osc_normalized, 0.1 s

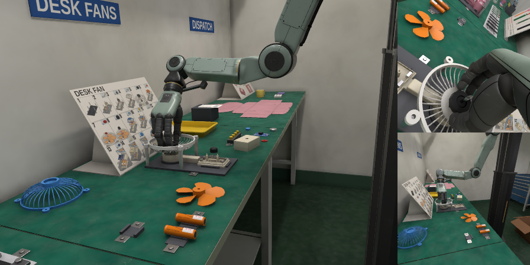R 554 96 875, 1 0 -100, 1 100 0, 45, tips 19 24 149, 31 88 150, 8 88 150, -13 48 79. Base. Camera 88 969 1156, 38 -89 -25, -93 -37 -6

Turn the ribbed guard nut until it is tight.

[0.002, -0.004, 0.004, 0.005, -0.001, 0.283, 0.21, 0.000, 0.000, 0.000, 0.000, 0.000, 0.000, 0.000, 0.000, 0.000, 0.000, 0.000, 0.000, 0.000, 0.000, 0.000]
